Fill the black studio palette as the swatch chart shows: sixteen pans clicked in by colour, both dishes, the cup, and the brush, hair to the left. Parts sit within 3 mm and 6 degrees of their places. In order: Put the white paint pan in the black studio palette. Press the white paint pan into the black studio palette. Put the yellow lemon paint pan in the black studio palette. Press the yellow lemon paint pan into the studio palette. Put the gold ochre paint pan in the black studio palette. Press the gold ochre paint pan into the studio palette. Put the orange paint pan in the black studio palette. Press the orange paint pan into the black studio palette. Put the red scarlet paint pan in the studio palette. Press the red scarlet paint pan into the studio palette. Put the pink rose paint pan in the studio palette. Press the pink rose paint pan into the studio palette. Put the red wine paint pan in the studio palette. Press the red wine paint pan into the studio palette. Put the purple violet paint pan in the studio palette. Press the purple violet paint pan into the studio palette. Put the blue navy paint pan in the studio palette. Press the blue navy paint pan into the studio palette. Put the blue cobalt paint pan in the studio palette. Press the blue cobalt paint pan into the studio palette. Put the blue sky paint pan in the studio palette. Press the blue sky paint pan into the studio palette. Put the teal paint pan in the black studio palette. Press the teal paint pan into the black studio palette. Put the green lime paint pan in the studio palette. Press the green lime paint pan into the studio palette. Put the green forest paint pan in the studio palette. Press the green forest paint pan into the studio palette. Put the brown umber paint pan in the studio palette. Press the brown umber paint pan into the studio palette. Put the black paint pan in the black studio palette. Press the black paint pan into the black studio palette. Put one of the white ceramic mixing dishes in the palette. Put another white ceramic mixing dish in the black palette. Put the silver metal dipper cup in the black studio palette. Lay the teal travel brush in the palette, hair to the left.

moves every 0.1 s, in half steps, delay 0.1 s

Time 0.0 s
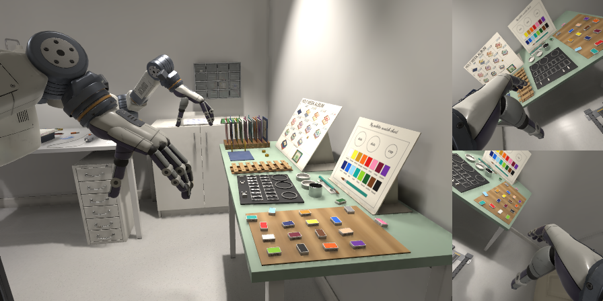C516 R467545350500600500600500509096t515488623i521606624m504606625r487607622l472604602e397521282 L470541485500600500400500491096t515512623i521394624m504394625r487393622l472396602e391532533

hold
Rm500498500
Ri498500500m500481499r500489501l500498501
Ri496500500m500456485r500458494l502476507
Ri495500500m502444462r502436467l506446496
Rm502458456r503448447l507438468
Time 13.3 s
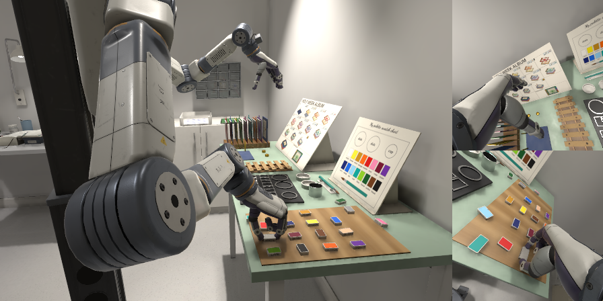C516 R523595390501600500600499504012t515528623i517567624m506544571r490540564l479539557e476533309 L541513526500600500406500466096t515512623i521394624m504394625r487393622l472396602e453503552

Rt501509498i500491498m500500497r500500497
Rt500501500i498499500m500500497l500500498
Rt500503500i499497500m500500497r500500497l500500498
R500498500i500496499m500500497l500500498
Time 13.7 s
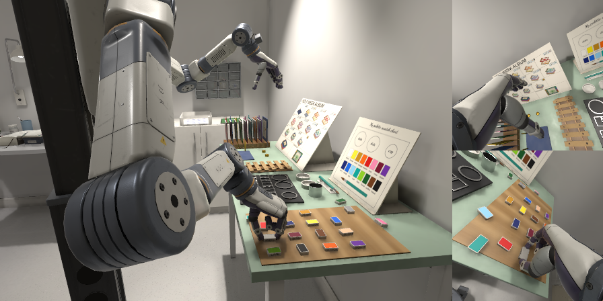C516 R523595390501600500600499504014t515527624i516568625m506544568r490540561l479540555e476533309 L541513526500600500406500466096t515512623i521394624m504394625r487393622l472396602e453503552

R500484503t501507499i501493499m500500497r500501497l500501498
R502470510i501492499m500500497l500501498
R506464538r500501498
R508468568t501508499m500501498r500501499
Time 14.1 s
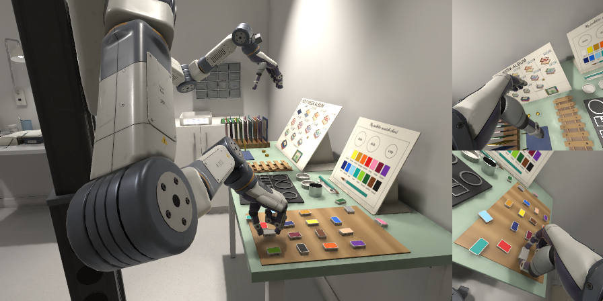C516 R523591391501600499600499504014t515527624i516568625m506544564r490541558l478541552e476533309 L541513526500600500406500466096t515512623i521394624m504394625r487393622l472396602e453503552

R509482593r500501499l500501499
R512492604500502500500m500501499e520572608
R513498610e523562614
R513500607r499501499e521550612
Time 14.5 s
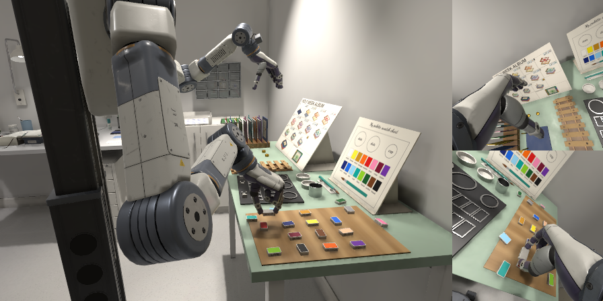C516 R525587411501600500600499503014t516527624i515568625m506545563r490542556l478542551e479547326 L541513526500600500406500466096t515512623i521394624m504394625r487393622l472396602e453503552

R511500606e520540611
R511500606e520532611
R511500606500502500500e518522610
R513500607e518512610
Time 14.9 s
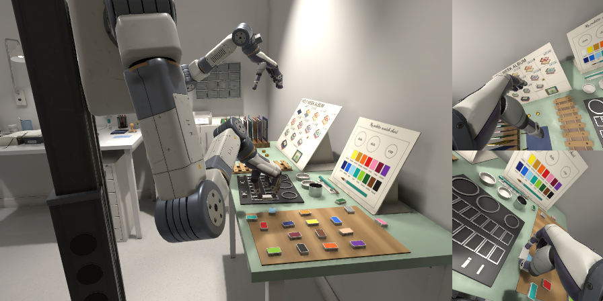C516 R528588433501600499600499503014t516527624i515568625m506545563r490542556l478542551e483556350 L541513526500600500406500466096t515512623i521394624m504394625r487393622l472396602e453503552

R513498607e518504607
R513500607e515498604
R511500606e514492603
R513500607e529482598
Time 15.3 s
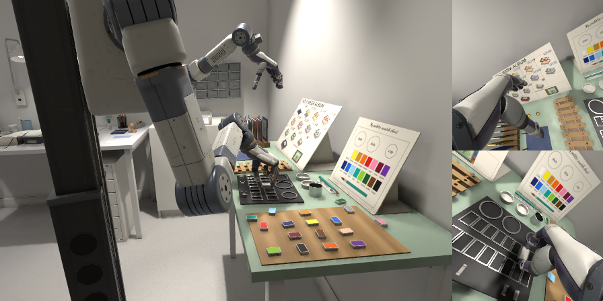C516 R530588456500600499600500502014t516527624i515568625m506545563r490542556l478542551e487557373 L541513526500600500406500466096t515512623i521394624m504394625r487393622l472396602e453503552

R513500607e553466593
R512500604501502501500e566454588
R511502600e565444585
R509506590e555444579
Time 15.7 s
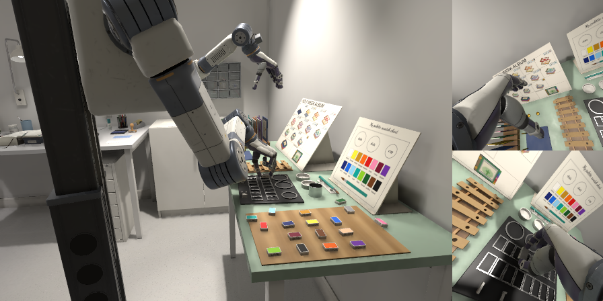C516 R533588478500600499600500501014t516527624i515568625m506545563r490542556l478542551e496550393 L541513526500600500406500466096t515512623i521394624m504394625r487393622l472396602e453503552

R507514563501500499500e538454557
R504518534e522472532
R502514513t500507498i501492498r500501500e510486512
Re504496504
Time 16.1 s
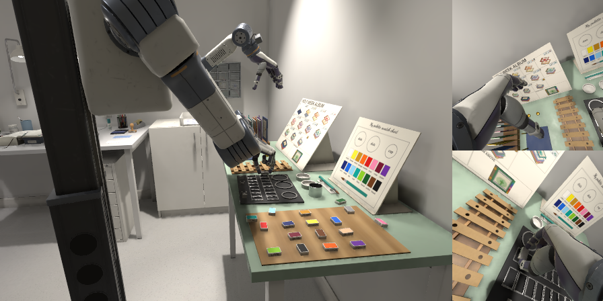C516 R534591490501600499600499501014t516527624i515568625m506545563r490542556l478542551e505541406 L541513526500600500406500466096t515512623i521394624m504394625r487393622l472396602e453503552

hold
hold
R500504500500502500500
R500508500e506496503
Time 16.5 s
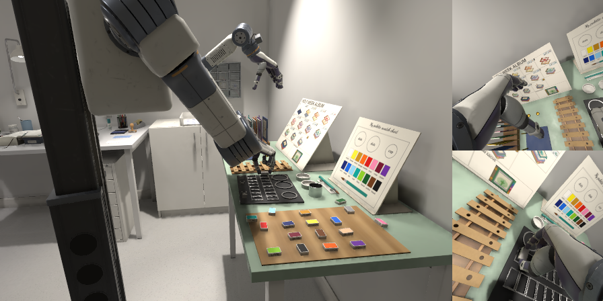C516 R534591490501600500600499501014t515527624i516567625m506545563r490543556l478542551e505540406 L541513526500600500406500466096t515512623i521394624m504394625r487393622l472396602e453503552

R500512500e511492502
R501512499e511492502
R501510499e504496501
Re501500501
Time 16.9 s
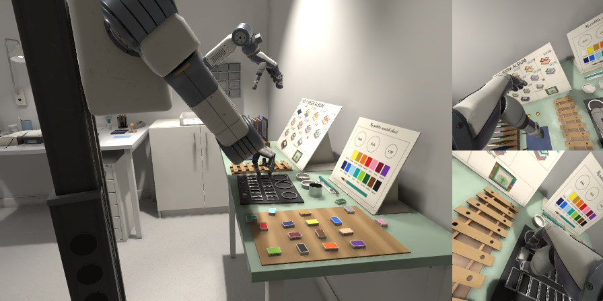C516 R534594490501600500600499500015t515526624i516566625m506545563r490543556l478542551e507539407 L541513526500600500406500466096t515512623i521394624m504394625r487393622l472396602e453503552

hold
hold
R501500501t500507499i500496499
R501498501t500502500i500499500e510492501
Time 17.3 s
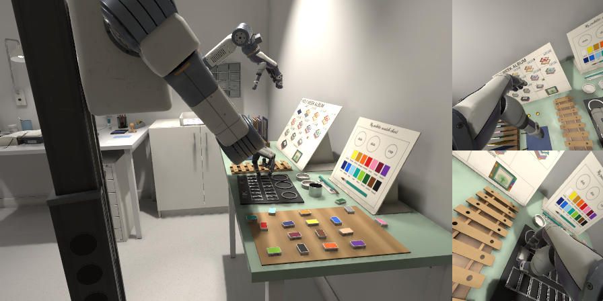C516 R534594490501600500600499500015t515526624i516566625m506545563r490543556l478542551e507539407 L541513526500600500406500466096t515512623i521394624m504394625r487393622l472396602e453503552

Rt500499500i500501500e516490501
R501496499t500497500i500503500
R500488500t500495500i500505500e516488501
R497482500t500494499i500506500m500499505r500498503l501498502e518484501
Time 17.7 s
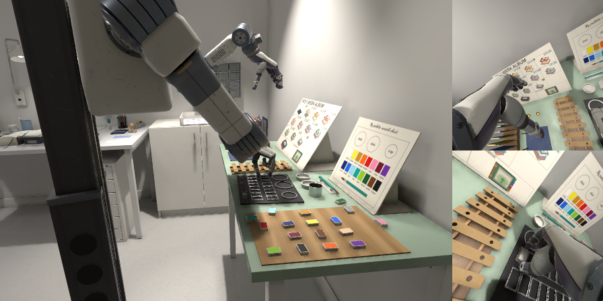C516 R534593490501600500600499500018t515523625i515568625m506545563r490543556l478542551e509538407 L541513526500600500406500466096t515512623i521394624m504394625r487393622l472396602e453503552

R483484501t500496500m500499506r500497504l501497503e517486502
R469492498i500503500m500500506r500498507l500499504e513490504
R466498501m500500506l500499503e506492505
R472504501m500500505r500499503e500496506
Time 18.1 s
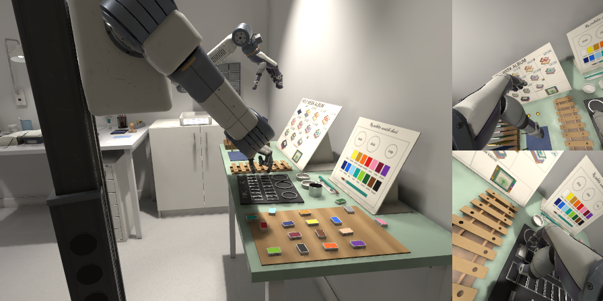C516 R530590490501600500600499500026t515518624i515574625m506544569r490540561l478540555e512535407 L541513526500600500406500466096t515512623i521394624m504394625r487393622l472396602e453503552

R482512499m500499504r500500502l501500502e496500504
R493518499r500500502l501500502e496502502
R500520500m500500501r500500502
R501524499m500500501r500500502l500500502
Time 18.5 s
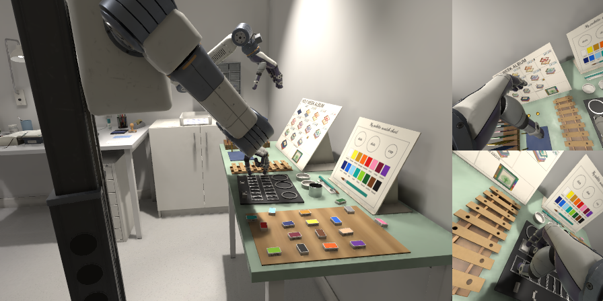C516 R527592490502600500600498500025t515518625i515575625m506543573r490540564l479539557e512535408 L541513526500600500406500466096t515512623i521394624m504394625r487393622l472396602e453503552

R500524497i500501501l500500502
hold
hold
Ri500502502
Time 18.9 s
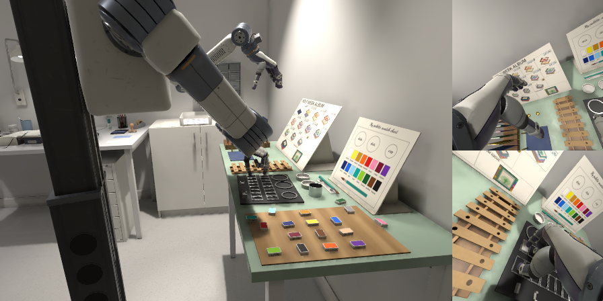C516 R527592490503600501600497500025t515518625i515574624m506543574r490540566l478539559e512535408 L541512525500600500406500466096t515512623i521394624m504394625r487393622l472396602e453503552

R500520497
R500504497i501502502
R501488496
R507478490
R508472480i500500499e530484482
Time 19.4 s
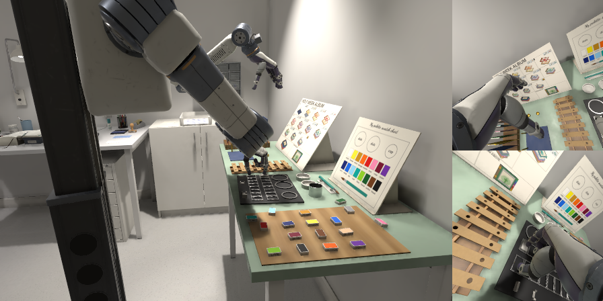C516 R527591490502600500600498500026t515518625i515576627m506543574r490540566l478539559e512535408 L541513526500600500406500466096t515512623i521394624m504394625r487393622l472396602e453503552

R514478453i499499499e547482459
R524488427499498501500e551492430
R530496408e543502409
R532500401500496503500e539502399
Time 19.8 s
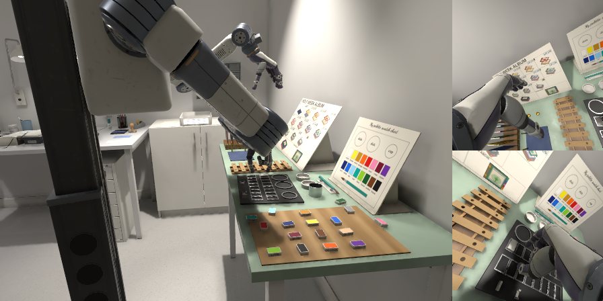C516 R530587481501600500600499500026t515518625i515575626m506543574r490540566l478539559e520533399 L541513526500600500406500466096t515512623i521394624m504394625r487393622l472396602e453503552

R530500400e531498395
R530500400500496500500e519502395
R533500400
R532502401500498500500
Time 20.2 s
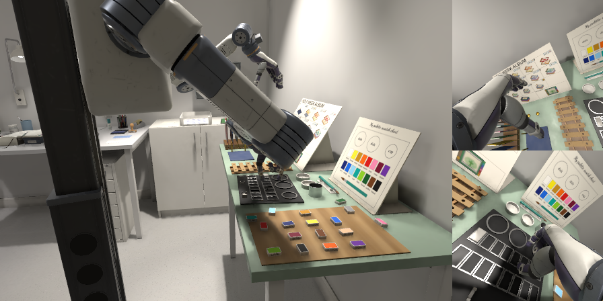C516 R536586460500600500600500503026t515518625i515575626m506543574r490540566l478539559e527533377 L542513526500600500406500466096t515512623i521394624m504394625r487393622l472396602e453503552

R532502401500498500500
R533502400499496501500e506472396
R532500401e505464398
R533500400500496500500e499460398
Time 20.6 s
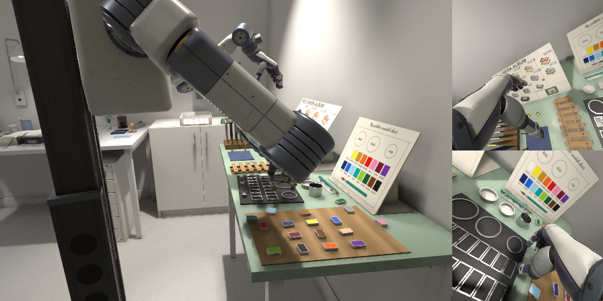C516 R543587439500600500600500505026t515518625i515575626m506543574r490540566l478539559e528530355 L542513526500600500406500466096t515512623i521394624m504394625r487393622l472396602e453503552

R533502400e490460398
R533502400500498500500e485456404
R529508407500498500500
R524514418
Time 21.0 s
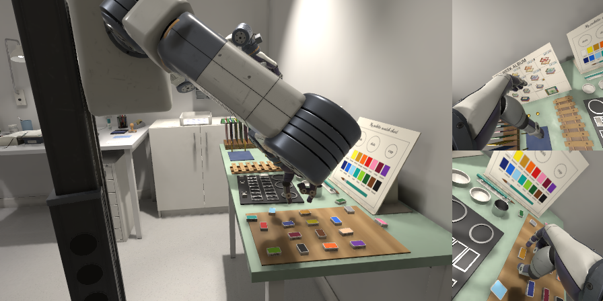C516 R550587418500600500600500507026t515518625i515575626m506543574r490540566l478539559e527521334 L541513526500600500406500466096t515512623i521394624m504394625r487393622l472396602e453503552

R518522446500498500500
R509528473
R503520491
hold
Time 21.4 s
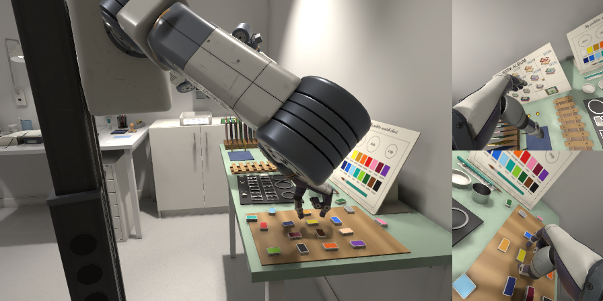C516 R554591405500600500600500509026t515518625i515575626m506543574r490540566l478539559e523517324 L541513526500600500406500466096t515512623i521394624m504394625r487393622l472396602e453503552

hold
hold
R501514501t500503499i500496499
R503524500499498501500t501508499i501492499m500500498r500500498l501500499
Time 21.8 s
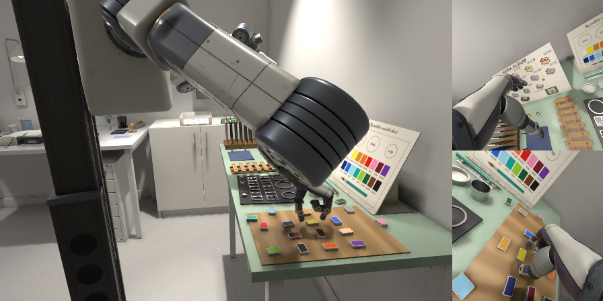C516 R554592405500600500600500509026t515518625i515575626m506543574r490540566l478539559e523517323 L541513526500600500406500466096t515512623i521394624m504394625r487393622l472396602e453503552

R501520501t500502500i500497500m500501500r501500500l501500500
R500506500500500500500t500505500i501495500m500500499r500500499l500500499
Rt500498501i500502501m500500501r500500501l500500501
Rt500499500i500503500
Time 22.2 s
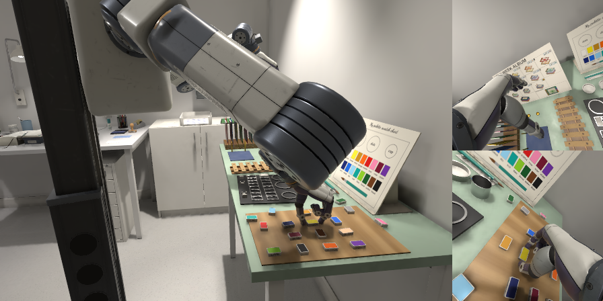C516 R554595405500600500600500509018t515524624i515569625m506544573r490540565l479539559e522518324 L541513526500600500406500466096t515512623i521394624m504394625r487393622l472396602e453503552

hold
R501502501t500505500i500496500
Rt500505500i500491500
Ri500491500
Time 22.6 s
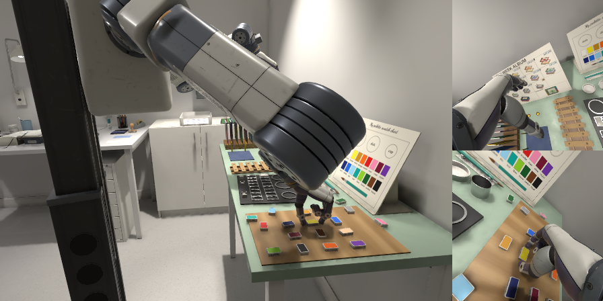C516 R554595405500600500600500509017t515524624i515570625m506543574r490540566l479539560e522518324 L541513526500600500406500466096t515512623i521394624m504394625r487393622l472396602e453503552

Rt499500500i500499500
Rt500505499i500496499r500500499l500500499
Rt501510498i501492498m500500497r500500497l500500497
R499500499i501492498l501500497
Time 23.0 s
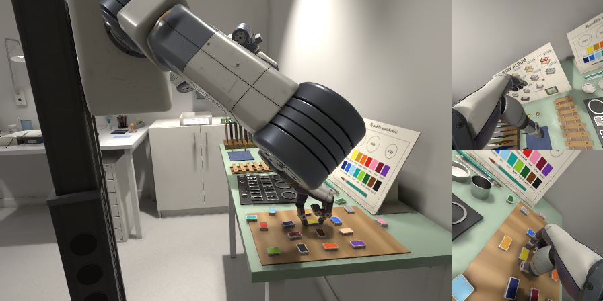C516 R554595405500600500600500509015t515526624i515568626m506543574r490540566l479539559e522518324 L541513526500600500406500466096t515512623i521394624m504394625r487393622l472396602e453503552

R499486501t501510498i502490498m500500497r500500497
R496470510m500500497r500500497l501501498e510488504
R490462540500502500500m500500497l501500498e519500526
R483468571m500500497r500500497l500500498e525520556
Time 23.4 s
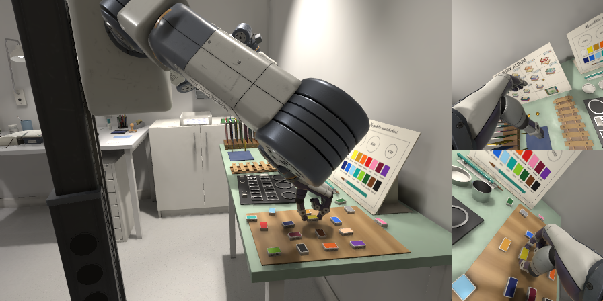C516 R554591407500600500600500509014t515527624i516567626m507544570r490540562l479540556e523517324 L541513526500600500406500466096t515512623i521394624m504394625r487393622l472396602e453503552

R475482594500502500500m500500497r500500497l500500498e524538580
R474492604500504500500e521542595
R472498607m500500497r500501497l500501498e515542604
R472500607500504500500e510538607
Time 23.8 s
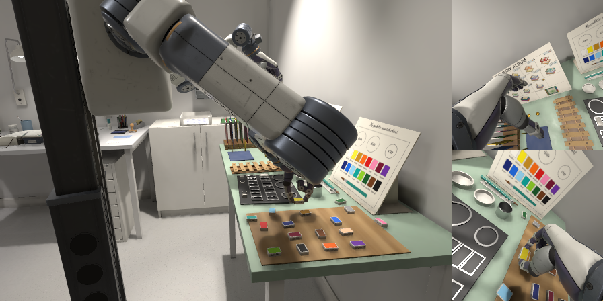C516 R549588427500600500600500507014t515527624i516567626m507544566r490540559l479540553e528524339 L542513526500600500406500466096t515512623i521394624m504394625r487393622l472396602e453503552

R471502604e504534607
R472500607500502500500m500501498r500501499l500501499e497528609
R473500606500502500500e491522609
R473498606500504500500e486516610
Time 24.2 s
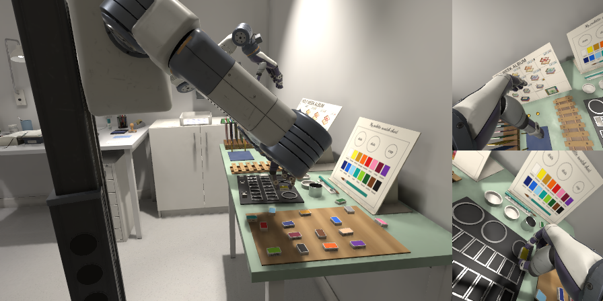C516 R543588449499600500600501505014t515527624i516567626m507544564r490541557l478541552e529531362 L542513526500600500406500466096t515512623i521394624m504394625r487393622l472396602e453503552

R472500607m500501499r499501499l500501499e482512611
R471500604501502499500e476506608
R473502600501502499500e471502602
R475506592500504500500e467498595
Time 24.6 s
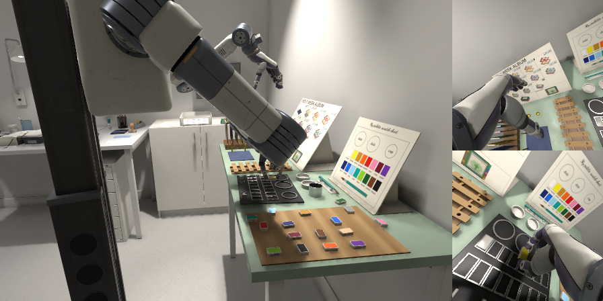C516 R537588471500600500600500503014t515527624i516567626m507545562r490542556l478542551e525533385 L541513526500600500406500466096t515512623i521394624m504394625r487393622l472396602e453503552

R483514563
R490520537
R496516513
R500506503
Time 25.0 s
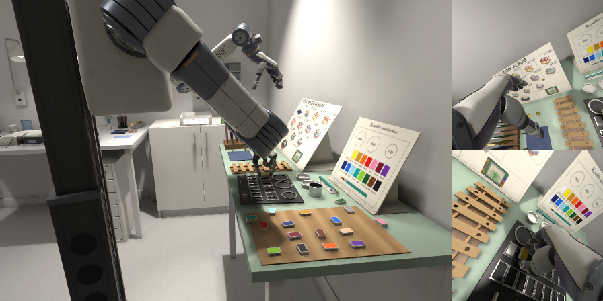C516 R534591483499600499600501501014t515527624i516567626m507545562r490542556l478542551e519533400 L541513526500600500406500466096t515512623i521394624m504394625r487393622l472396602e453503552

hold
hold
R500502500501504499500
R501506501501508499500
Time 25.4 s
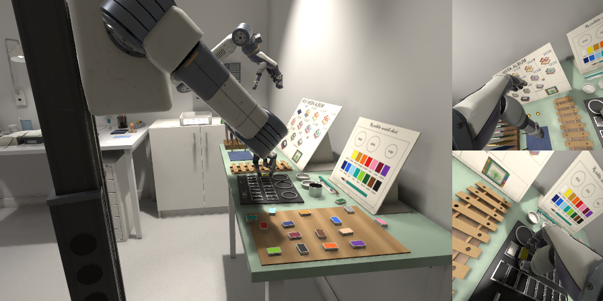C516 R534591483499600500600501501014t515527624i516567626m507545562r490542556l478542551e519533401 L541513526500600500406500466096t515512623i521394624m504394625r487393622l472396602e453503552

R500512500500506500500
R500514500
hold
R500504500
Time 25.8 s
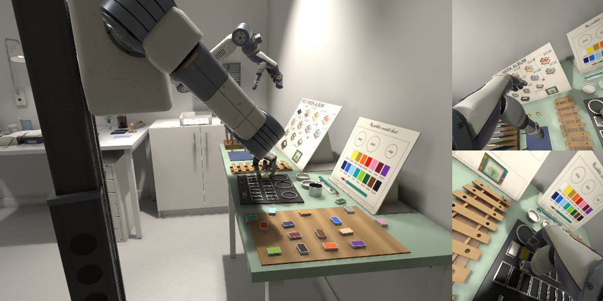C516 R534594483500600500600500497015t515527624i516567626m507545562r490542556l478542551e517534401 L541513526500600500406500466096t515512623i521394624m504394625r487393622l472396602e453503552

Rt502509498i500491498r500501500
hold
Rt501507498i500493498
R500500500t500502500i501498500
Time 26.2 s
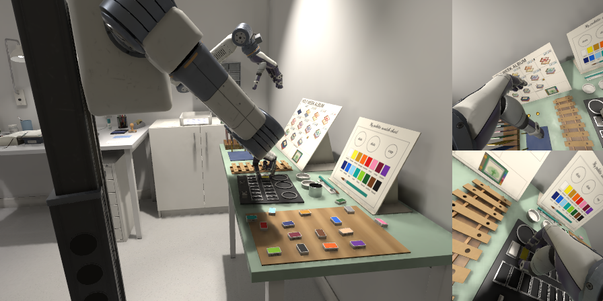C516 R534594483500600500600500497015t515526624i515567626m507545562r490543556l478542551e517534402 L541513526500600500406500466096t515512623i521394624m504394625r487393622l472396602e453503552

R500498500t500499500i501501500r500499500
Rt500497500i501503500
R501496499t500495500i501505500
R500488500t500492500i500508500m500499505r500499502l500498504
R497480500t500495500i499505500m500498507r500499506l500499503
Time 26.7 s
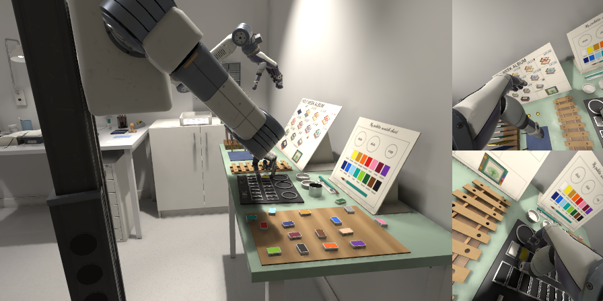C516 R534593483500600500600500497021t515522624i516571626m507545562r490542556l478542551e517534401 L541513526500600500406500466096t515512623i521394624m504394625r487393622l472396602e453503552

R483484501m500499508r500499506l501498506
R470492500m500500506l501500503
R467500500m500500505r500500502l500500503
R475506501r500500502l500500502
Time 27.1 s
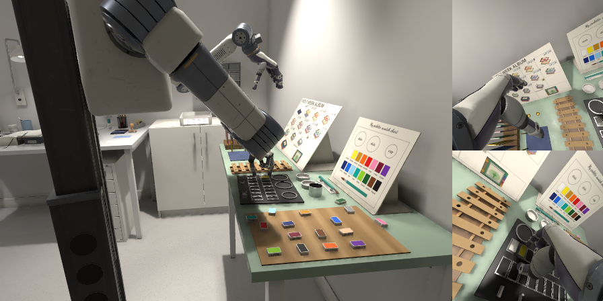C516 R530590483500600500600500497026t515519624i515575626m507544572r490541562l479540556e517535401 L541513526500600500406500466096t515512623i521394624m504394625r487393622l472396602e453503552

R486512501r500500502
R494518500r500500502e497500503
R497520500r500500502l500500501
R499524499
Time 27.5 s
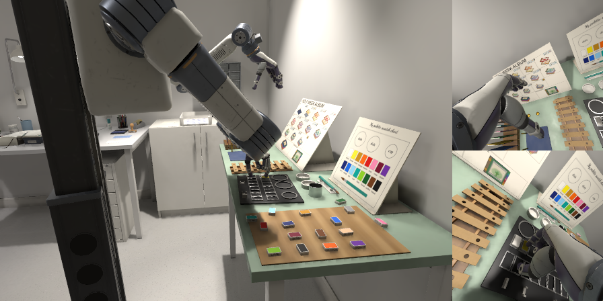C516 R527592484501600500600499497026t515518624i514575625m507543574r490541565l478540558e516535402 L541512526500600500406500466096t515512623i521394624m504394625r487393622l472396602e453503552

R499524499i501499500
R499524499i501499500l501499501
hold
hold
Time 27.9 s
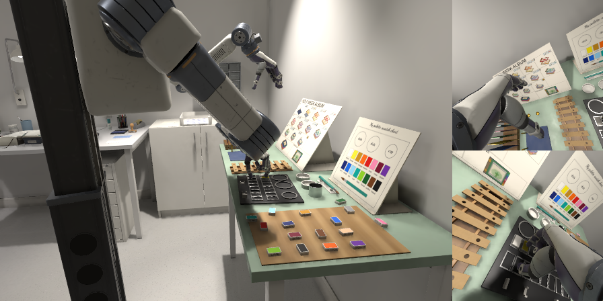C516 R527592484503600501600497497026t515518624i514575625m507543574r490541566l479539559e515535402 L541512525500600500406500466096t515512623i521394624m504394625r487393622l472396602e453503552

R499504499
R498486496i502499501
R504476490
R509472478500498503500i500499500
R519480450499496501500i499500500
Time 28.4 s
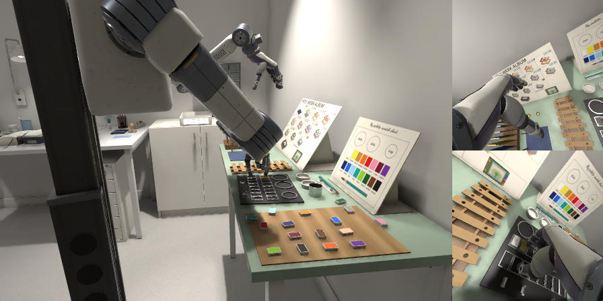C516 R527590483500600500600500497026t515518624i516574626m507544574r490541566l479539560e516535401 L542513526500600500406500466096t515512623i521394624m504394625r487393622l472396602e453503552

R530488424500494500500e541496421
R539496408500492500500e543492401
R541500399500492500500e537490392
R540500398500494500500e528488390
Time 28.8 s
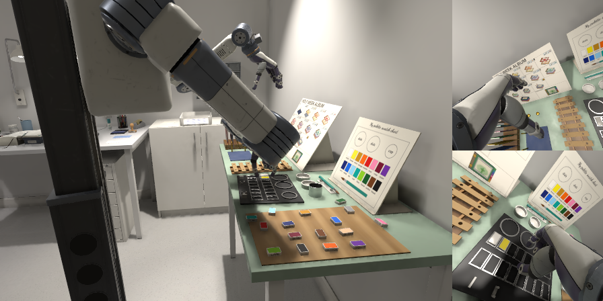C516 R533587469500600500600500502026t515518624i515574626m507544574r490541566l479539560e524534386 L541513526500600500406500466096t515512623i521394624m504394625r487393622l472396602e453503552

R540500398500494500500e524482389
R539500399500492500500e517476390
R539502399500492500500e511472391
R540502398500494500500e504468392
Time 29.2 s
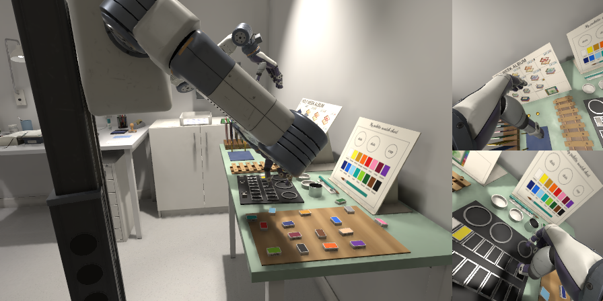C516 R541587447501600500600499507026t515518624i515574626m507544574r490541566l479539560e529531363 L541513526500600500406500466096t515512623i521394624m504394625r487393622l472396602e453503552

R541502399499494501500e499462395
R539506405500494500500e492462403
R534514417500494500500e487466417
R522524444500494500500
